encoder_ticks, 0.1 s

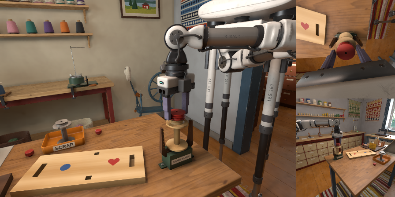R joints -56 103 83 108 76 93 48, 710 4 185, 0 0 -100, -98 19 0, 62. Torso joints 642. Base. Camera 1096 280 385, -66 -69 -30, -71 70 -5
1415,3217,2997,3273,2912,3101,2595,62,642,0,0,2048

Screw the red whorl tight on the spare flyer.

1411,3245,3018,3273,2891,3072,2273,62,642,0,0,2048
